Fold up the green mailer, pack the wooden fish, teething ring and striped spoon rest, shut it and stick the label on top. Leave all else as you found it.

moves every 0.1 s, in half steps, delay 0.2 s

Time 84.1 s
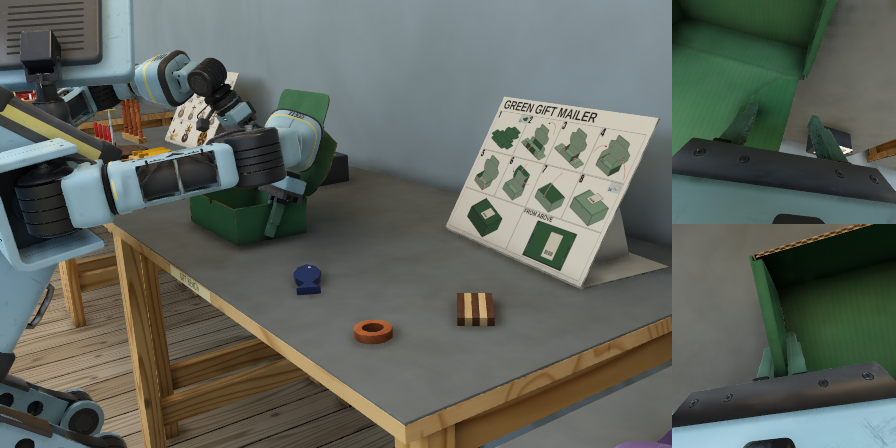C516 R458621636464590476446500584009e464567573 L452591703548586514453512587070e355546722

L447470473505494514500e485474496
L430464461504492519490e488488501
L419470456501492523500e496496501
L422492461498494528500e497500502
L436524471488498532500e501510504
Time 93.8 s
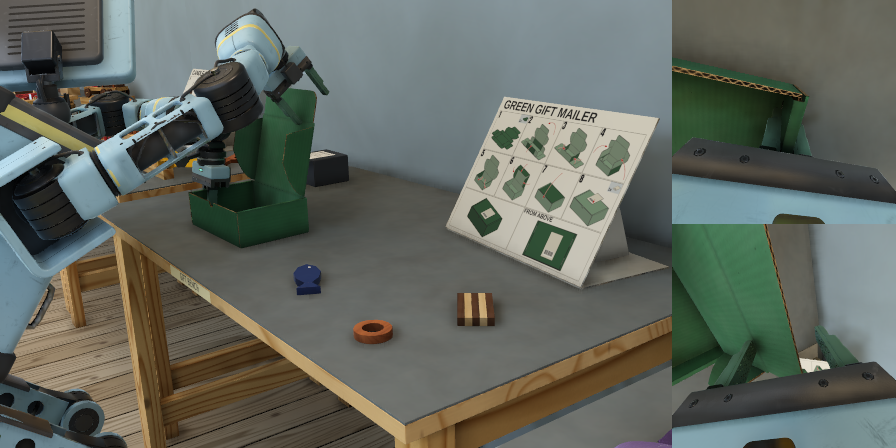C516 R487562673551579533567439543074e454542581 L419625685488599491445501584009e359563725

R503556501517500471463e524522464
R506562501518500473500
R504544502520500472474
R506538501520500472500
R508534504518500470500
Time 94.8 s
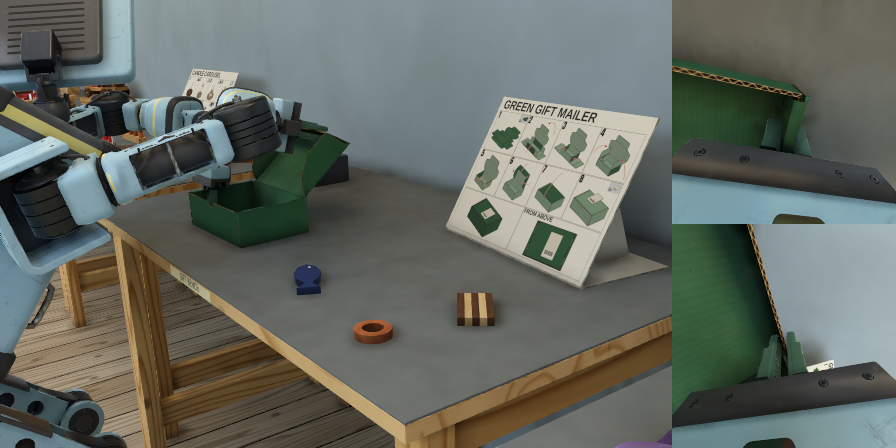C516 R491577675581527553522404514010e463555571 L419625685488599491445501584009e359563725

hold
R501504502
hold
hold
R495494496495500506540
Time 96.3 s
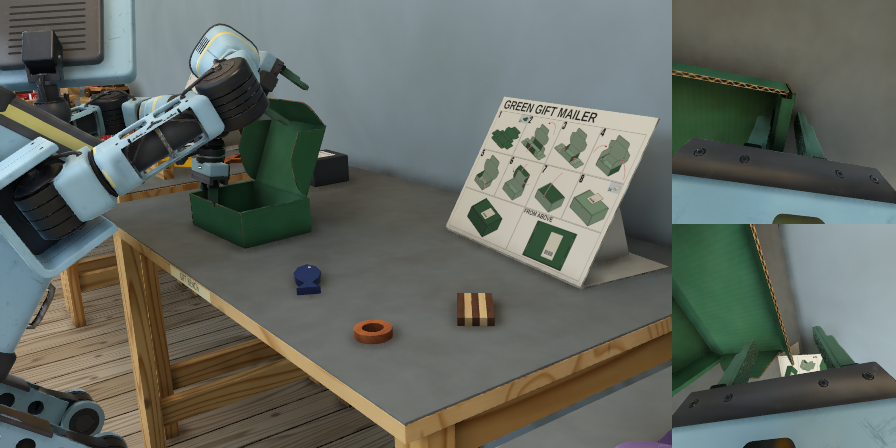C516 R477556665565563542553422534081e457537568 L418622685488599492446500584030e358561725

R493468401498502504500 L485406506508500487500e471450500
R499488396496506505500 L462424526508500487500e444460514
R503512398492510510500 L441448548509500489500e419476527
R509544407490514517500 L429466563509500489500
R514568415486518522500 L429472566508500487500
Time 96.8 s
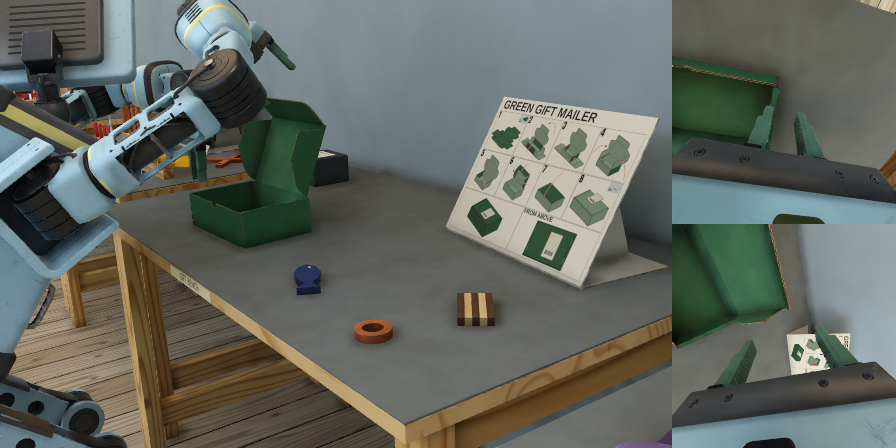C516 R472545641559572537561430538081e458535552 L414599687499600498446501584030e349550726

R519582419484520523500 L431476562508500490500
R518582424483520524500e508530448 L436478556508500490500
R518582424484520526500e504526449 L453484542505498494500
R516580424485520525500e503532452 L471490525503498498500
R516582424484520526500e504538456 L488496511502500499500
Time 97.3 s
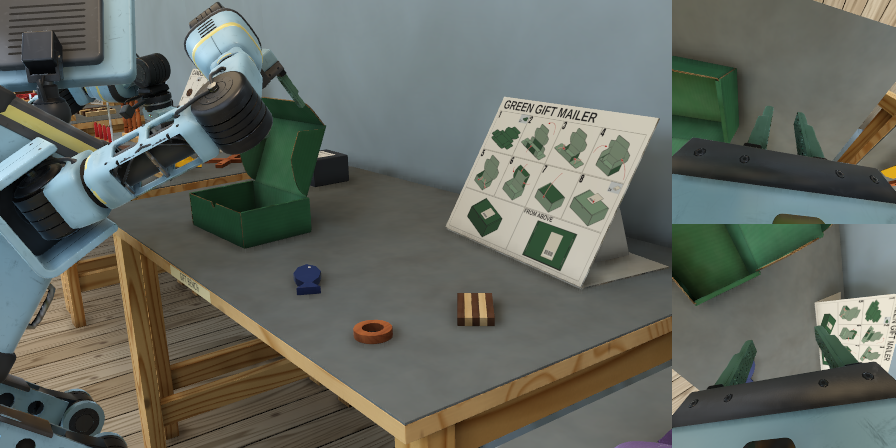C516 R475562618548585519578448535081e461543537 L395592703510599506446501584030e323551734

R517582425483520524500e502538457
R515578427484520523500
R514578425484520523500
R514578425484520526500
R515578427485518525500
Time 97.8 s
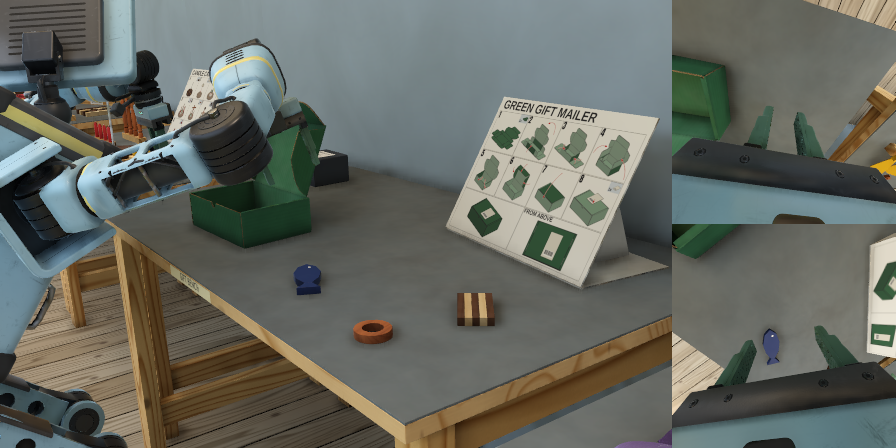C516 R479584597529596499593472525081e462553524 L391590706512599507446500584030e318552734

R515578429484518523500
R512580433485518520500
R508582456490512514500e494528477
R504582478496506508500e497524488
R502564492e499518496
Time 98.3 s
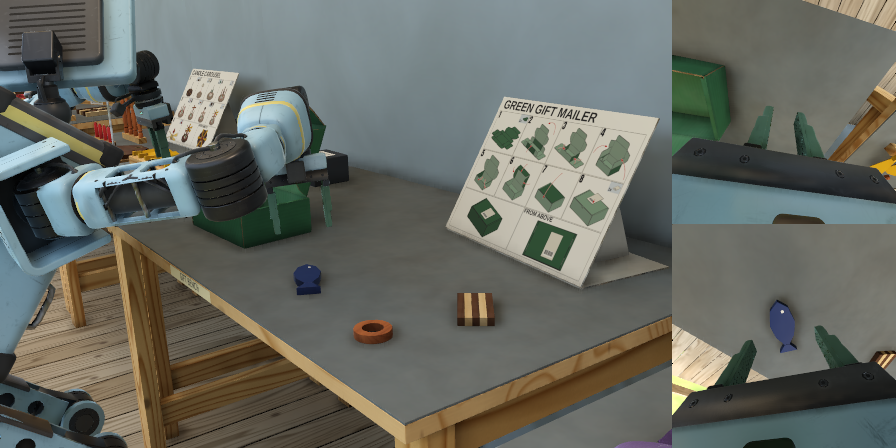C516 R482605577505598482599496510081e460564514 L392590706512599507446500584030e318552734

R501540497
R500518500
hold
hold
hold
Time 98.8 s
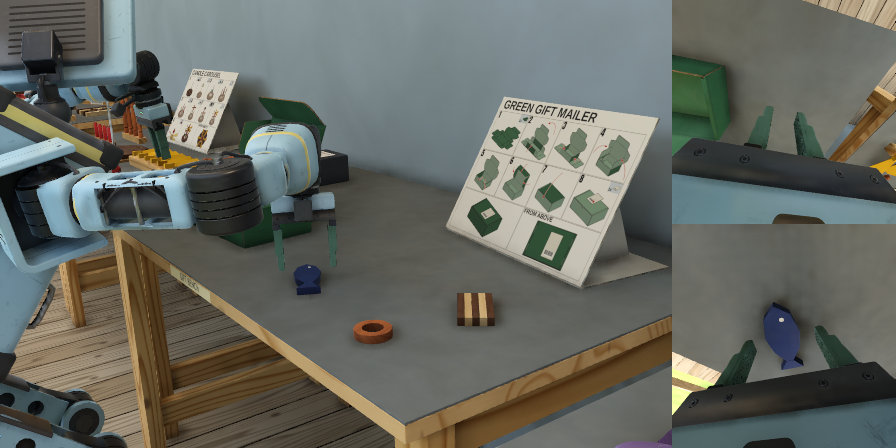C516 R482620574501598480600500507081e460568512 L392590706512599507446500584030e318552734

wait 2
R499498498 L497500499
hold
R499498498 L497498499
hold
L500500500
hold
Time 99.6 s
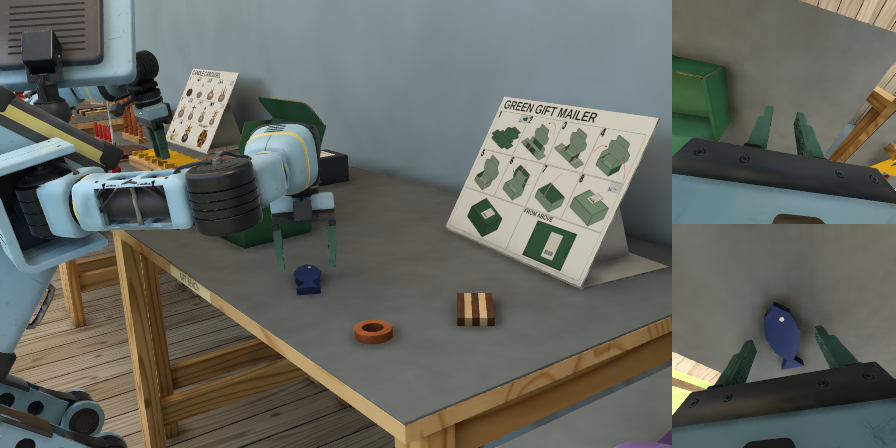C516 R482619574502598480600500507081e459568511 L391590706512599507446500584030e318552734

R500508500
R500518500
R499524498
R499524498
R500514500
hold
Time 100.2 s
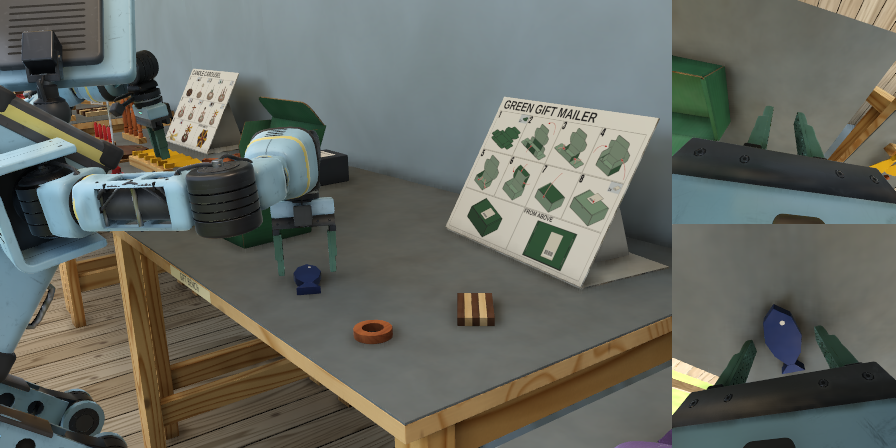C516 R482623574501598480600500507081e459569511 L391590706512599507446500584030e318552734

R500502500500498500460
hold
hold
hold
hold
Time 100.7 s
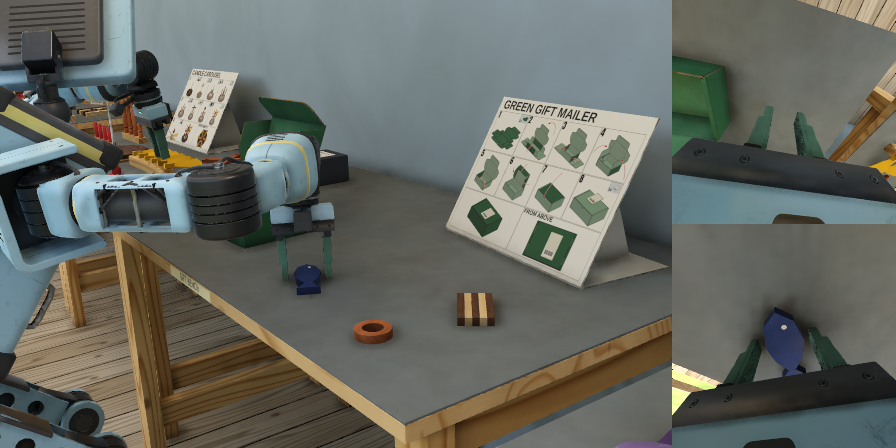C516 R482624574501598480600500508059e459570511 L391590706512599507446500584030e318552734

hold
hold
R500500500500500500490
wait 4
R500486500 L501502497
R500466500 L501504494
R500436500
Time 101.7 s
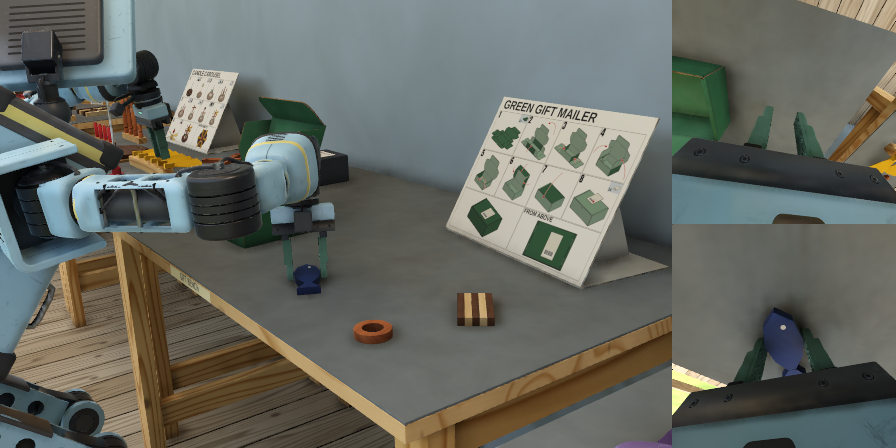C516 R482624574501598480600500508048e459570511 L391590706512599507446500584030e318552734

R498414504500498500500
R488408521499488498500
R475416541501474497500e509460535
R463444569502458499500e512454550
R453474588503446498500e514458559
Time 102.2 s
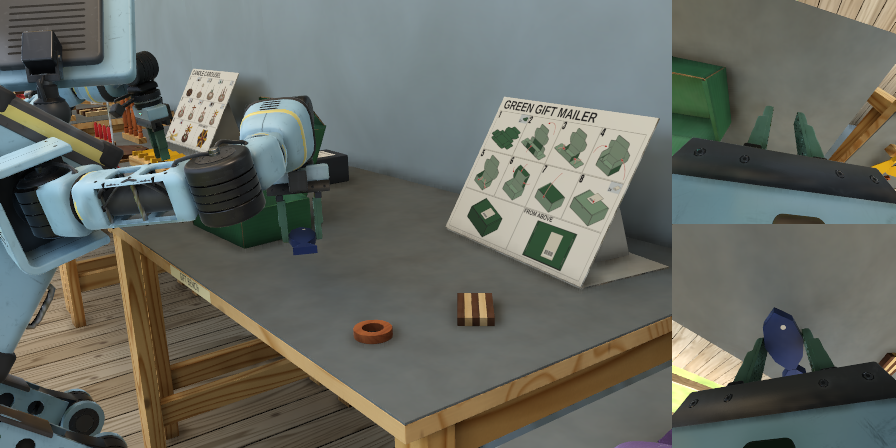C516 R480605577504598480599499514048e460565513 L391591705512599507446500584030e318552734

R449492596503440498500e515470565
R448498597504438499500e515482572
R447500599504438499500e513486576
R447498599505438497500e510488578
R447496599505440497500e507490580
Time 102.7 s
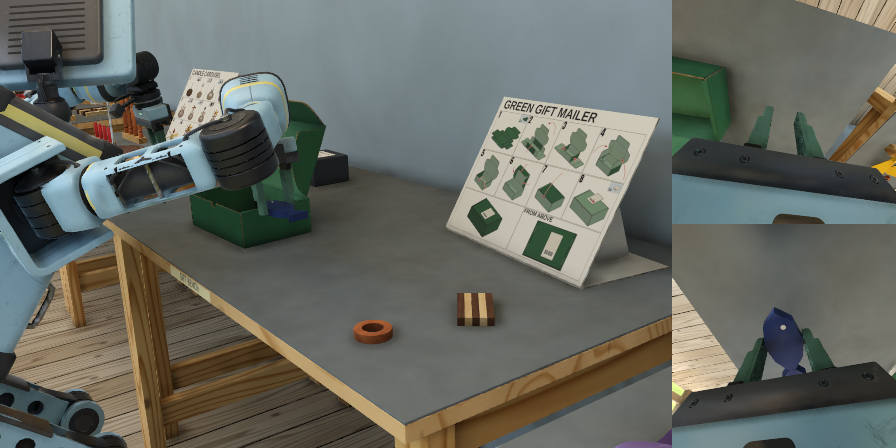C516 R467599601514598488578497562048e464555529 L391591705512599507446500584030e318552734

R446496598506440498500e502492581 L500500500502500499500
R446498598506440498500e498494579
R446498598506440498500e493496582
R447498599503438498500e491498582
R450496600502440496500e486500585
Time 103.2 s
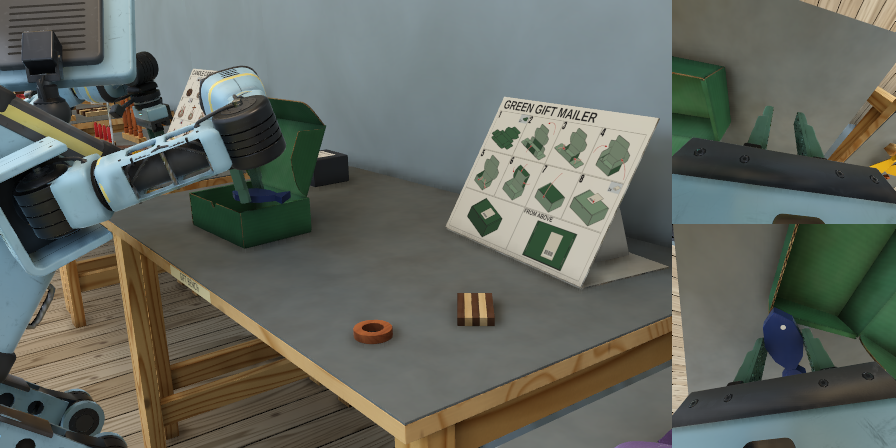C516 R453598628519598502532492595048e465552552 L391591705512599508446500584030e318552734

R454498602501440497500e479502590
R459502603498442497500e472500590
R465502604494442495500
R469504604493444493500 L500498500
R474520593493450493500
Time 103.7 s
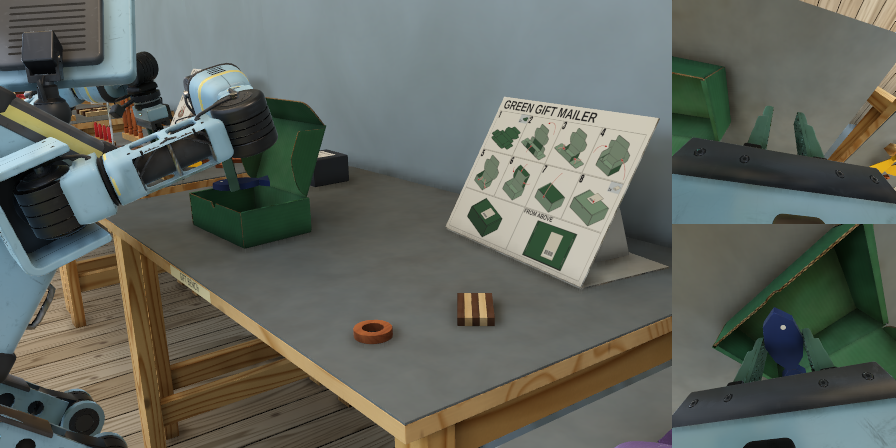C516 R441598656517598511476493597048e460552576 L391591705512599508446500584030e318552734

R480542577494458495500
R489568544498476497500
R497586514
R504584499
R503568498
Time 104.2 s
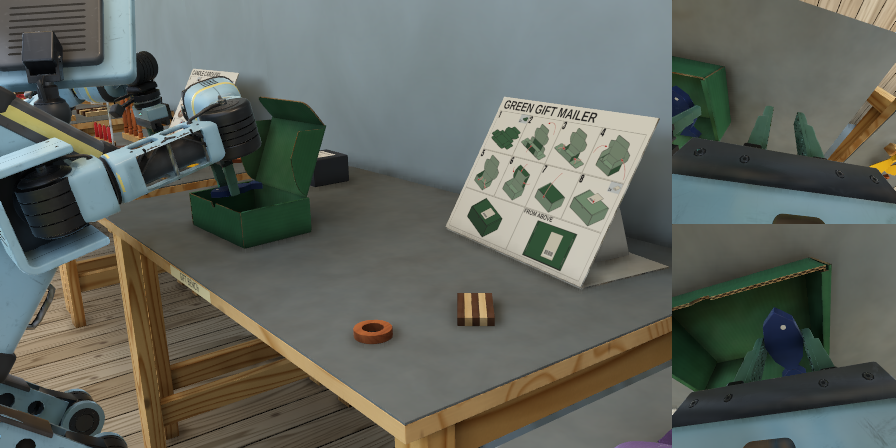C516 R435609675517598512443500582048e451557596 L391591706512599508446500584030e318552734

R502548499
R500532500500500500511
R500516500
R500506500
hold
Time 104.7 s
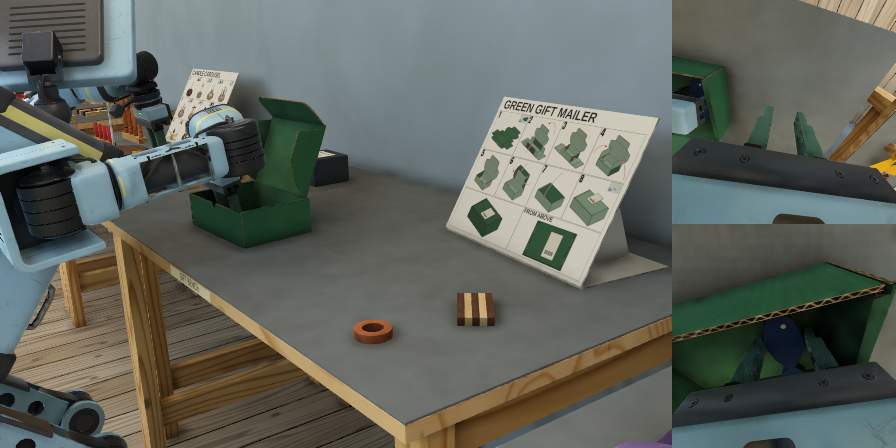C516 R435624675517598512443500582059e453566596 L391591705512599508446500584030e318552734

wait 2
R500486500
R500466500
R500436500
R502414496500500500530
R507404485499504498500
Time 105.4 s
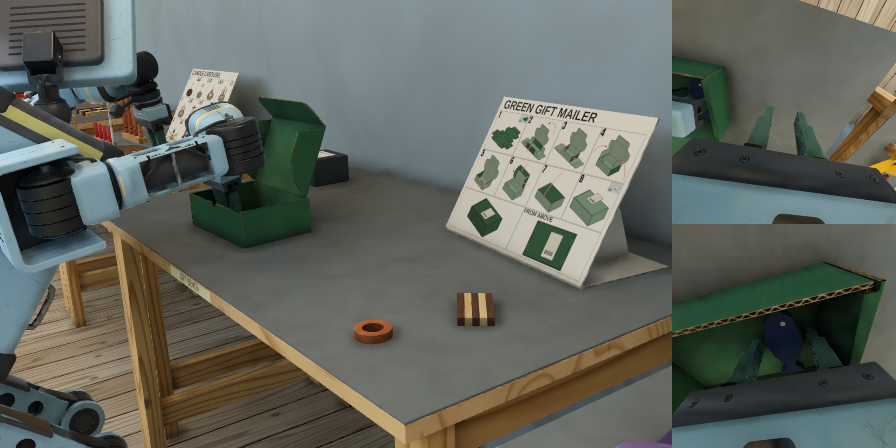C516 R435620675517598512443500582059e452565596 L391591705512599508446500584030e318552734

R516412467499512498500
R533446439498522497500e521460446
R549480413497530495500
R555498399497536495500
R555500399497536495500
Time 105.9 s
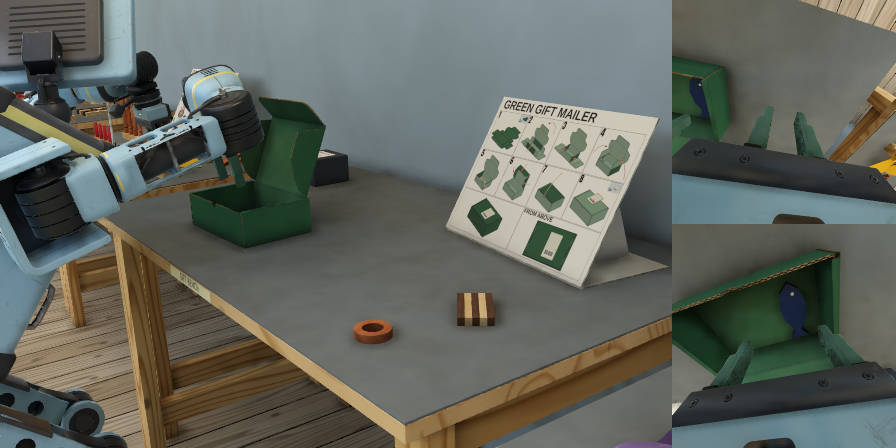C516 R439599668520597510451501587089e454553590 L391590706512599508446500584030e318552734

R555500399497536495500
R555498399497536495500
R555498399495536493500
R555498399495536493500e513492416
R553500401497536495500
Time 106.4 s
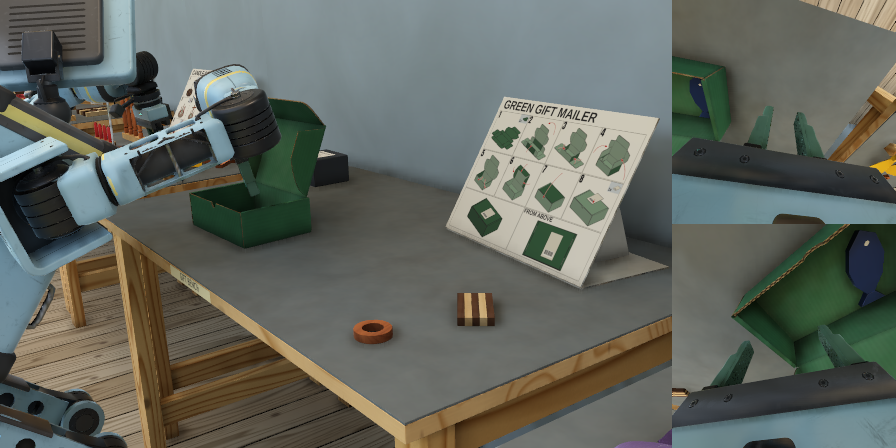C516 R454598640526596500482505598089e463551567 L391591705512599508446500584030e318552734

R552498399497536495500
R554498398497536495500
R554498398495536493500
R552500399495536493500e493508420
R550500400497536495500e488506423
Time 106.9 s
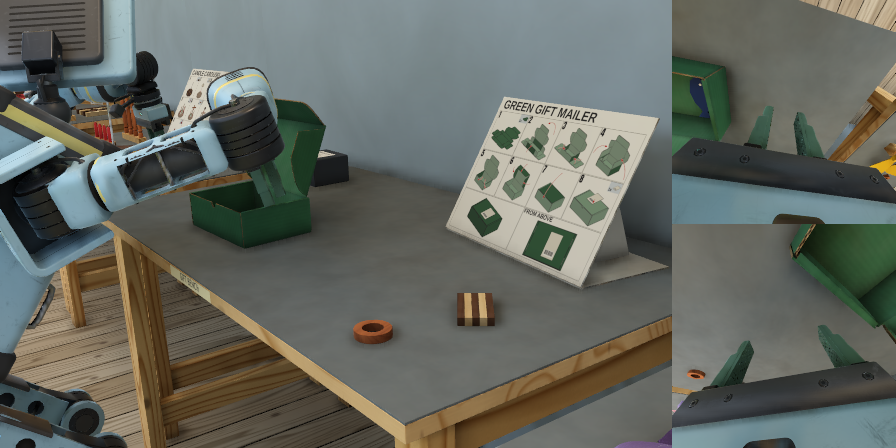C516 R468598613529595488517507598089e465552544 L391591705512599508446500584030e318552734

R549502398497538495500
R548504397495538493500
R544508395495538493500
R541510394495540493500
R540512395495540493500
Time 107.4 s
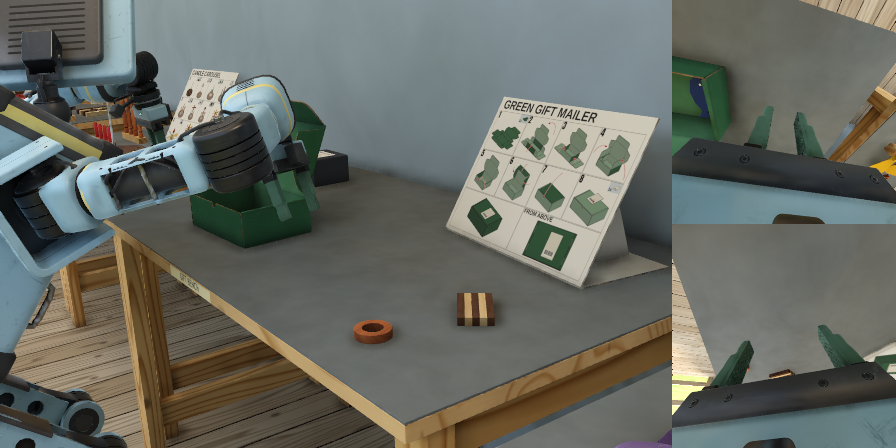C516 R482598584528593474550509586089e462556522 L391591705512599508446500584030e318552734

R538512396497540492500e473518439
R540512395497540492500e472516444
R540512395497540492500e471520447
R540512395497540495500e473514458
R538510396497540495500e474510462
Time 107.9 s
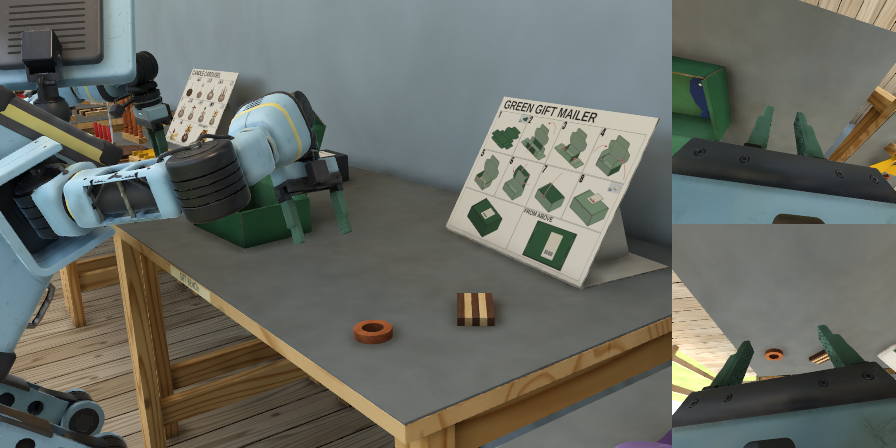C516 R492601556522590462579507561089e455562504 L391590705512599508446500584030e318552734

R538510396495540493500e477514467
R538512396495540493500e478514471
R538514396497540492500
R537518402497538492500
R527542426497528495500
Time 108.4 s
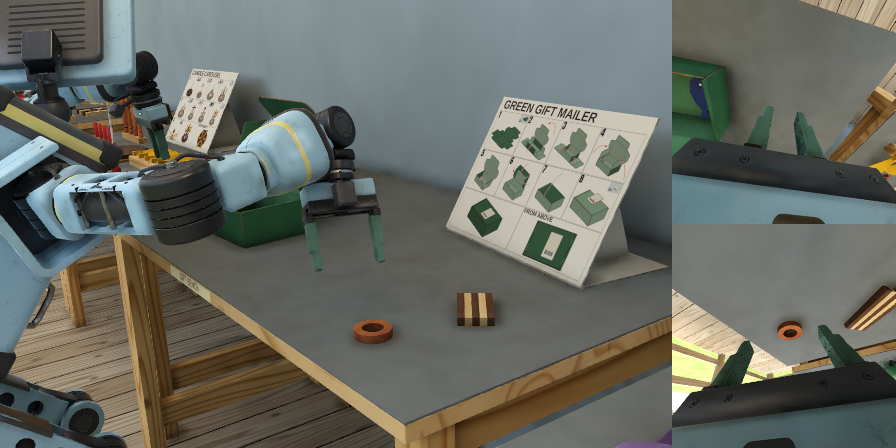C516 R503605527510588453596504527089e448565494 L391591705512599508446500584030e318552734

R517564454498518497500
R508560480
R502542496499502498500
R499520503
R501506502
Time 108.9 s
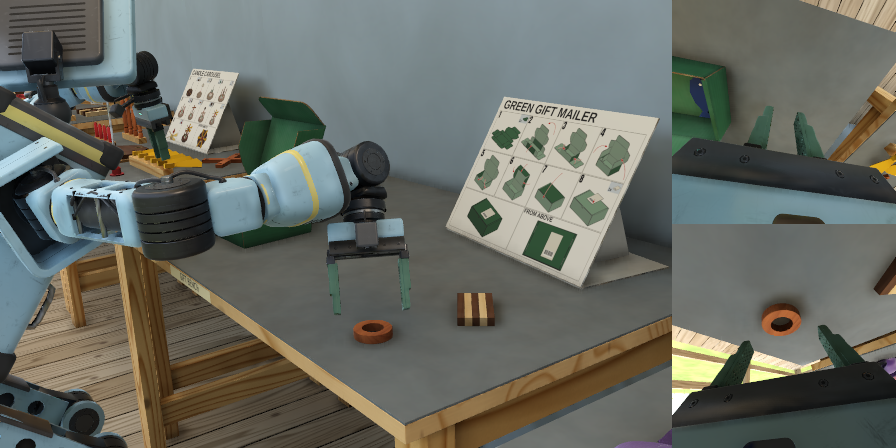C516 R509616509502587450600500504089e446570491 L391591705512599508446500584030e318552734

hold
hold
R500510500
R499520498
R498524497
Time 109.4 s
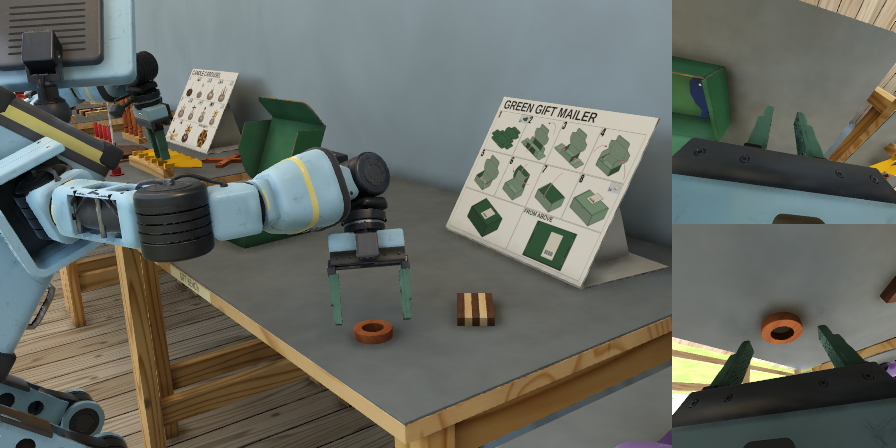C516 R509619510503586450600499504089e446570491 L391591705512599508446500584030e318552734

R499520498
R500512500
R500506500
hold
R500506500500500500461
hold
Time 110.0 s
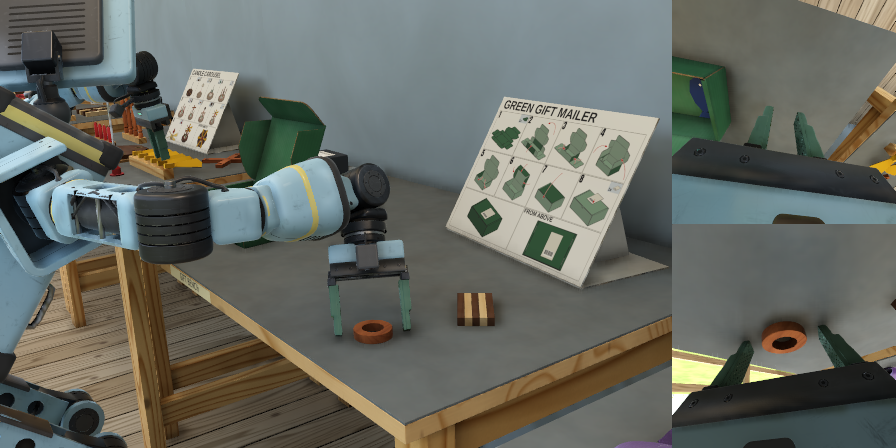C516 R509623509502586449600500504089e446571491 L391591705512599508446500584030e318552734

hold
hold
hold
hold
R503506498501500497494
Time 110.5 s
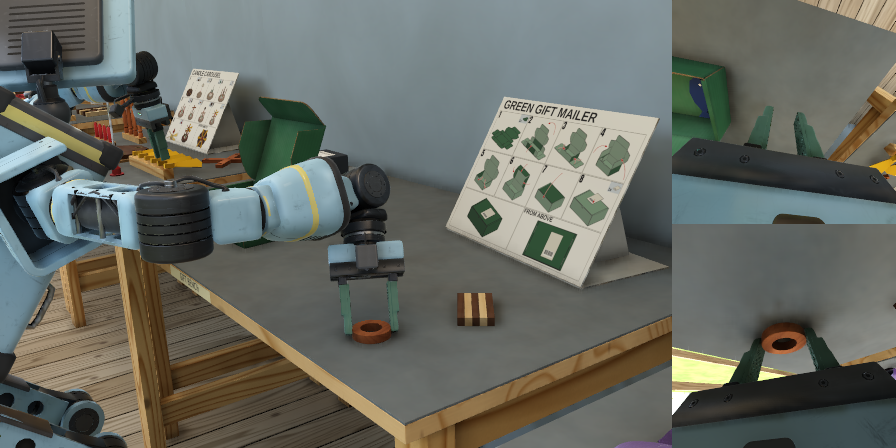C516 R508623509501586449600501504056e446571491 L391591705512599508446500584030e318552734

hold
hold
R502506499
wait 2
R502492499
R502472499 L502500499
R502440499
R500416500500498500500 L500500500498498501500
R501412509501488502500e502478506 L500502500
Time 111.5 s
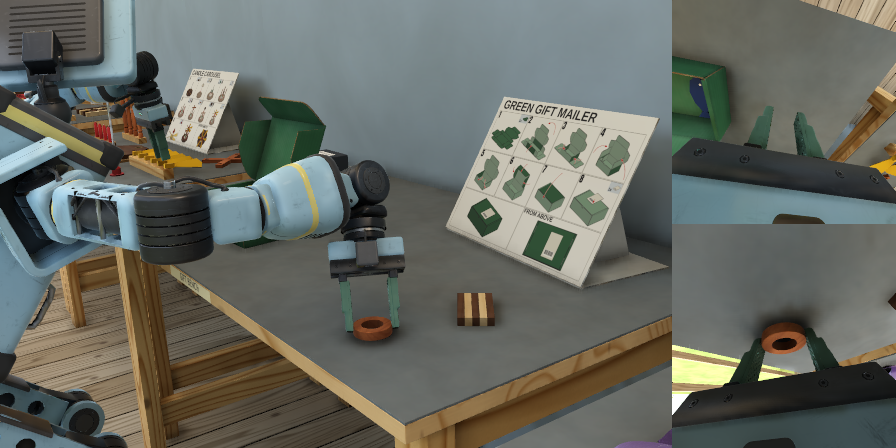C516 R509621509502586449600500504055e446571491 L391591705512599508446500584030e318552734

R506418515502478503500e503470508
R511438526502464506500
R514468539503450508500 L500500500
R517488546504438509500
R520496550504436509500
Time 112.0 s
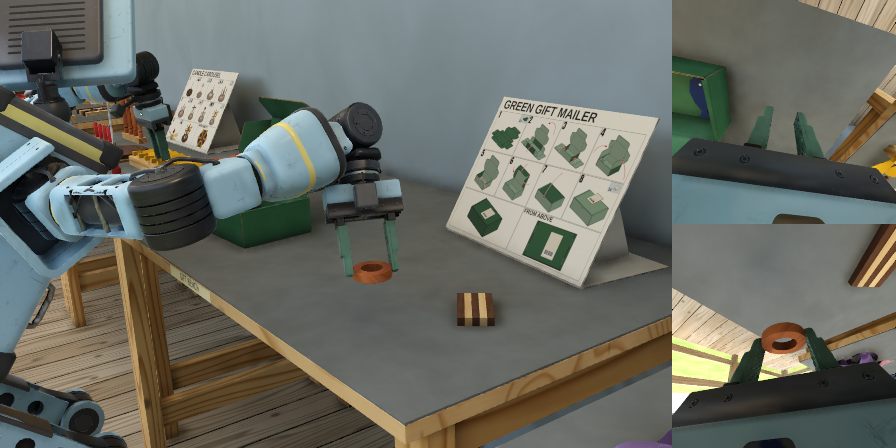C516 R510600512508587452598502520055e446565492 L391591705511599507445500584030e318552734

R520498550504436509500
R518496551505434511500
R510496561505436511500
R500498578506438508500
R485498591505446507500
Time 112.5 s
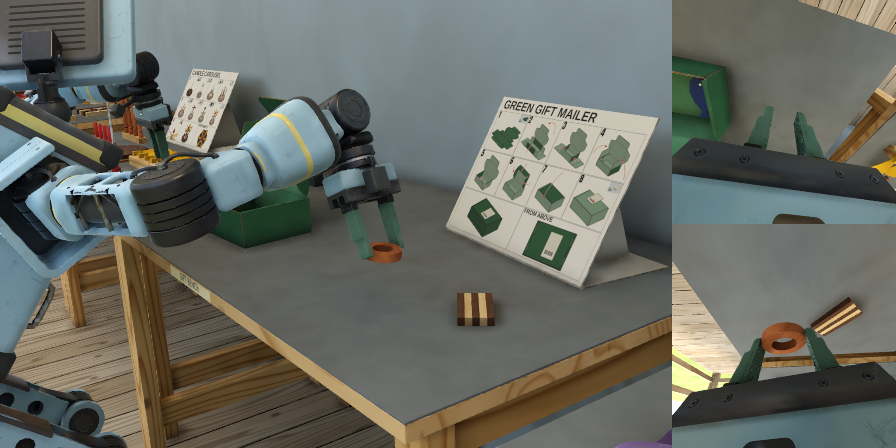C516 R515598526525591466569508572055e447565493 L391591705511599507445500584030e318552734

R469498599503460508500
R459500603502470506500
R456502603503474505500
R455500601503474505500
R457500600503474505500
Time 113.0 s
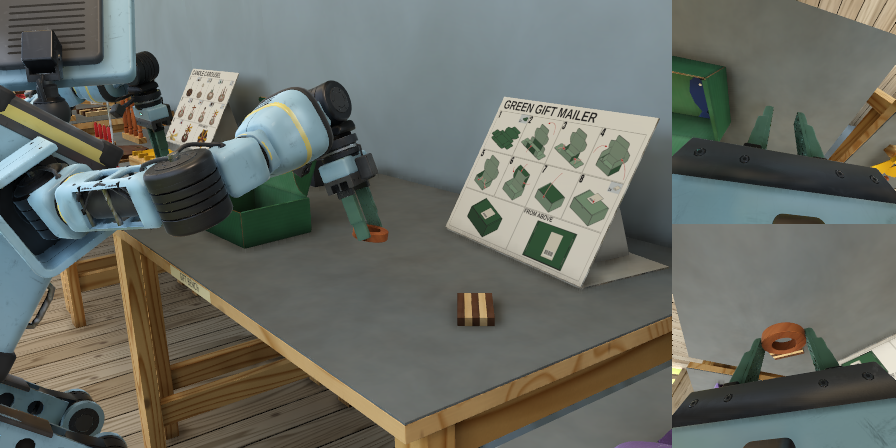C516 R510598550530594481530509595055e451562498 L391591705511599507445500584030e318552734

R458500602502476503500
R456500603502476503500e525478553
R455500601503474505500e524478559
R455500601503474505500e522482560
R455502601502476506500e522484567
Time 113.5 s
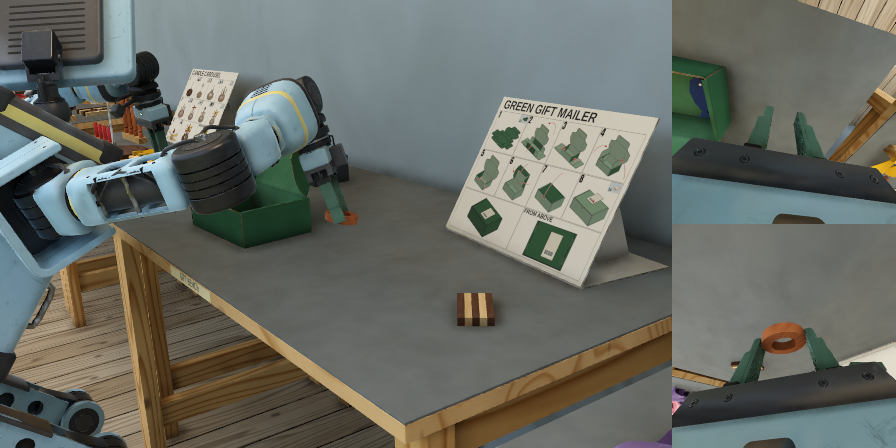C516 R498598578530595491507508599055e458558511 L391591705511599507445500584030e318552734

R456500603501476504500e521486573
R458498602502474503500e517486574
R455500601503474505500e512486574
R454500599503474505500e509488576
R455500601502474503500
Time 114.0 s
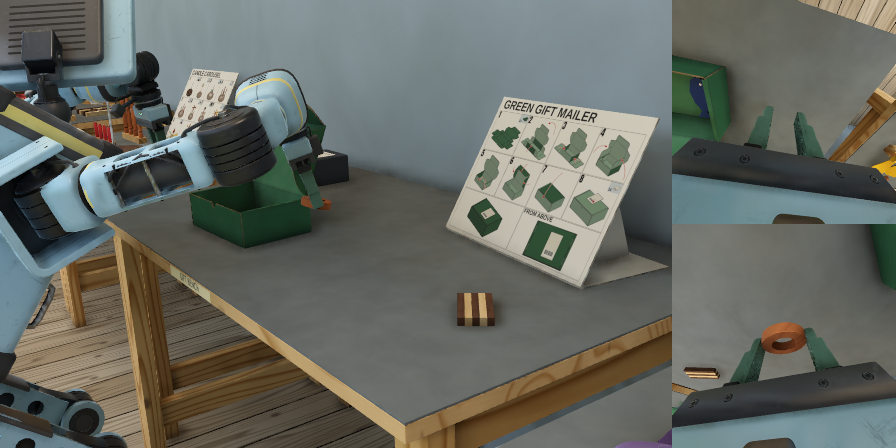C516 R486598606527596499482506598055e464553530 L391591705511599507445500584030e318552734

R455500601502476503500
R455500601502476503500
R457500600503474505500
R456500598503474505500e487496584
R459516589504478502500
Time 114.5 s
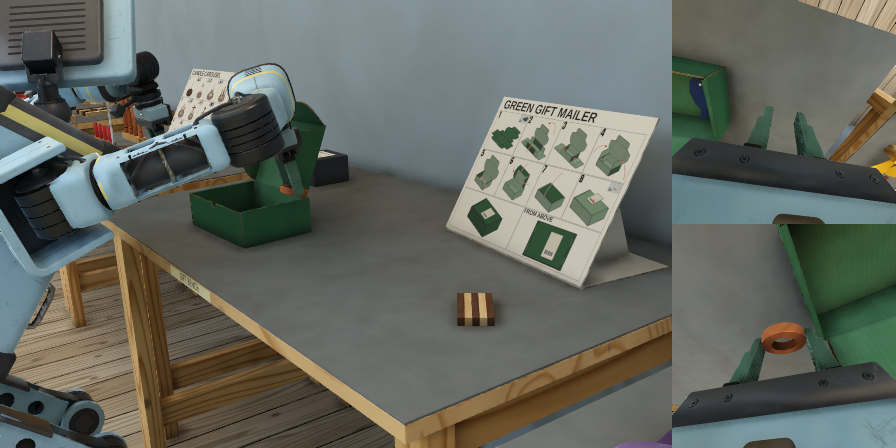C516 R474598634522597507459503591055e465551553 L391591705511599507445500584030e318552734

R468538573503482501500
R482566544501488502500
R494584519
R499584503
R502568499
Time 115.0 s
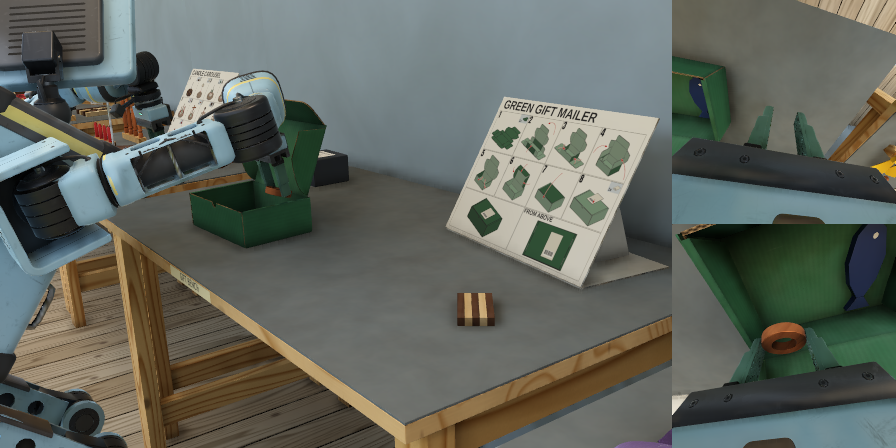C516 R465606655517598512443500582055e463555572 L391591705511599507445500584030e318552734

R502550499
R499536498500500500514
R500520500
R502516499
hold
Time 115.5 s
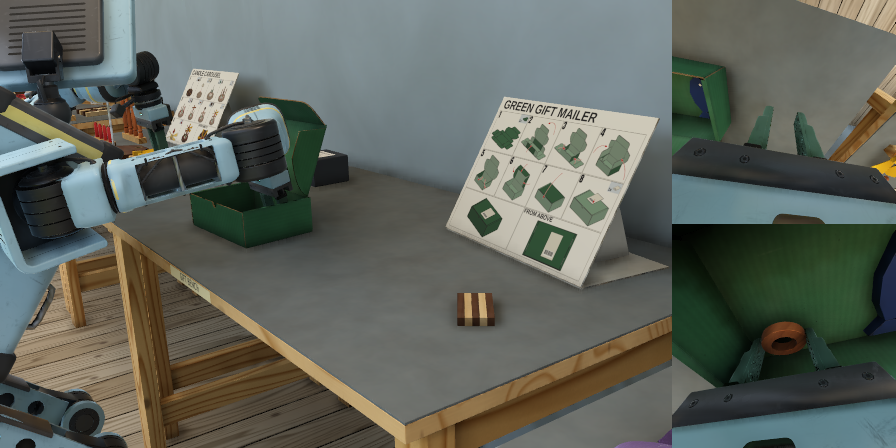C516 R465622655518598513443500582056e464563572 L391591705511599507445500584030e318552734

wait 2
R500486500
R500468500e497478499
R500436500e493462497 Le499494498
R501412497500500500518e492456496
R505400489500502500500e492452488
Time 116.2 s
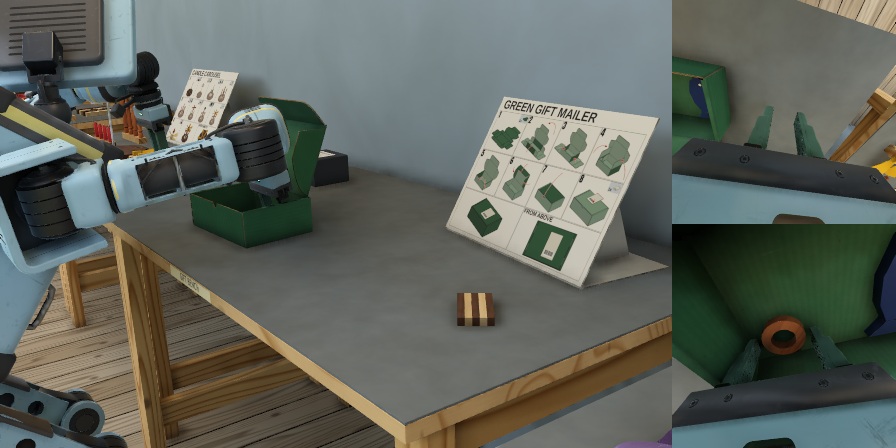C516 R465621655517598512443500582069e464562572 L391591705511599507445500584030e319553734

R512412472501504502500e498462472
R530440445503508501500e508476444
R544474416501512502500e514492415
R552492403501514502500
R552494403501514502500
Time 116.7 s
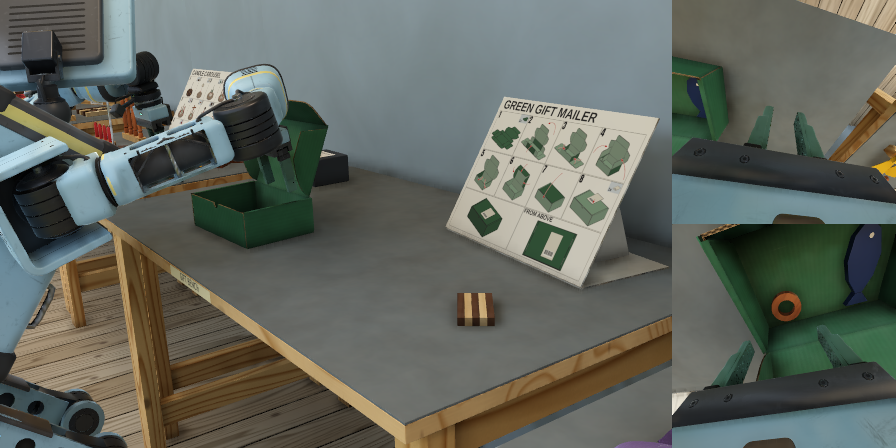C516 R468599649517598513445499584087e463552565 L391591705511599507445500584030e318551734

R551494404501514502500
R551494404503516501500
R552494403503516501500e493510412
R552494403502514503500e487506414
R551492404502514503500
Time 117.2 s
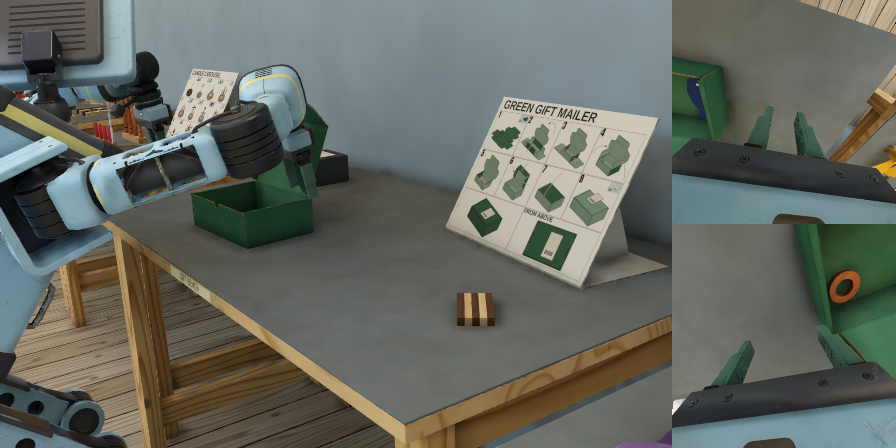C516 R482596622518598512457496590087e465554540 L391591705511599507445500584030e318551734

R551492404501514502500
R551494404501514502500
R552494403501514502500
R552494403501514502500
R551492404501514502500
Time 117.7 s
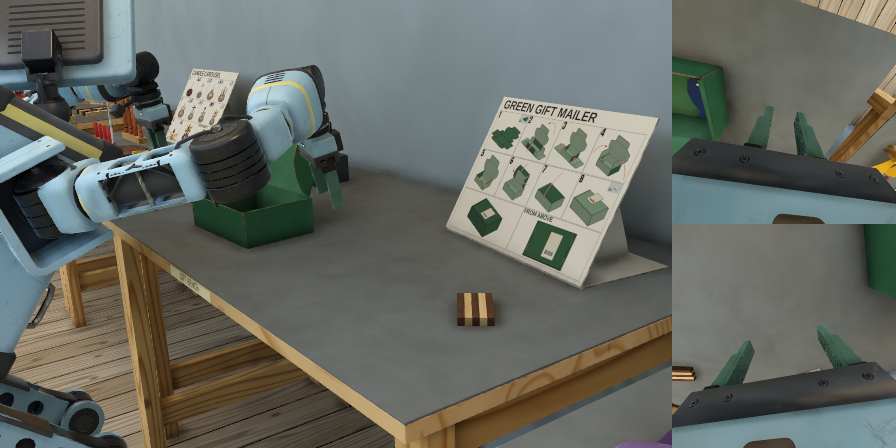C516 R496595596517598512470493595087e461558518 L391591705511599507445500584030e318551734

R551492404503514501500e477510453
R552494403503514501500e475504457
R552494403501514502500
R551494404500516500500
R555496407499526498500
